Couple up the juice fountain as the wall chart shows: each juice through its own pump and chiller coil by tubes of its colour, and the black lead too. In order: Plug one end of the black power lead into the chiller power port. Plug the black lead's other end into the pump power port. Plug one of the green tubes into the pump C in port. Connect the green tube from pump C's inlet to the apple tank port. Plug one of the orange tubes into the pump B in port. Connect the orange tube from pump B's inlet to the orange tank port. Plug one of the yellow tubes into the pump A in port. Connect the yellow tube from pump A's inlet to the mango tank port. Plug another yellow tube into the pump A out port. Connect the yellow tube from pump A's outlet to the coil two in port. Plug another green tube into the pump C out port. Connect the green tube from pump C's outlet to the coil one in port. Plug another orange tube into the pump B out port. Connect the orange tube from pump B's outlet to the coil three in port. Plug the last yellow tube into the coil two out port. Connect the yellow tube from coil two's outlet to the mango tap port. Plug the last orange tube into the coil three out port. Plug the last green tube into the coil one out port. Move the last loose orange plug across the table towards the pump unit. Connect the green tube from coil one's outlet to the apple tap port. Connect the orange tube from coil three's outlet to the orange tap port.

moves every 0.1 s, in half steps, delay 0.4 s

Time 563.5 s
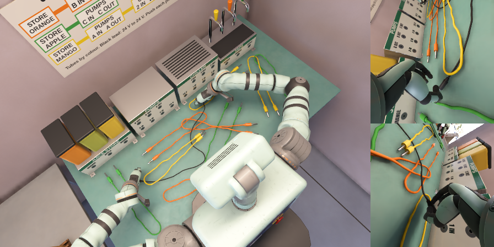C567 R492768390487595528408500460002t515528590i515548591m505538554e587727377 L417770298471596504485500401012t515478591i514443592m505464562e400689216

R491502505
R500498500502500501500t501506498i500493497
Rt501504499i499495498
R501498498t501503499i499496498m500500501
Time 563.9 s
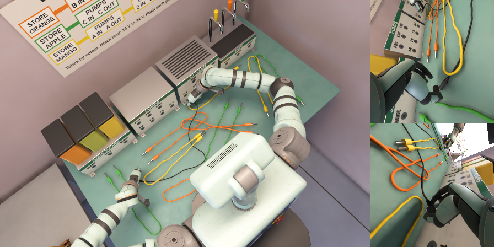C567 R479769391480595523423499436002t515528590i517547591m505538553e574729379 L417770298471596504485500401012t515478591i514443592m505464562e400689216

hold
hold
Rm500500501
R500496500
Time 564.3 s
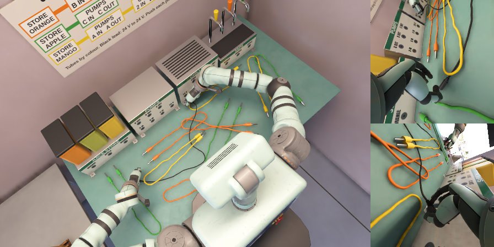C567 R478769392479595523424500434002t515528590i517547592m505538553e573730379 L417770298471596504485500401012t515478591i514443592m505464562e400689216

R497494503503502503500
R495494506506502502500
R495496509504502501500
R495496509502502501500
